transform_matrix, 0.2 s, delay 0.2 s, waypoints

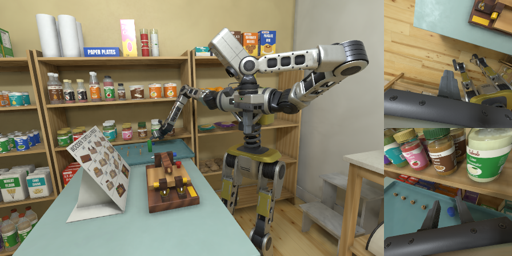R 141 -748 62, 6 -86 -50, -100 -6 0, 34. L 380 200 288, 0 0 -100, -48 -88 0, 0. Base. Camera 983 541 439, -69 -70 -20, -71 71 -4
right matrix: 0.028 -0.998 0.056 0.141 -0.499 -0.063 -0.864 -0.748 0.866 -0.004 -0.499 0.062; gripper: 0.034
left matrix: 0.878 -0.479 0.003 0.380 -0.479 -0.878 0.000 0.200 0.003 -0.002 -1.000 0.288; gripper: 0.000
base: 0.000 0.000 0.000

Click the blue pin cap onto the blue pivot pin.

right matrix: 0.028 -0.998 0.057 0.141 -0.500 -0.063 -0.864 -0.748 0.866 -0.004 -0.500 0.030
left matrix: 0.877 -0.480 0.002 0.380 -0.480 -0.877 0.002 0.200 0.001 -0.003 -1.000 0.288
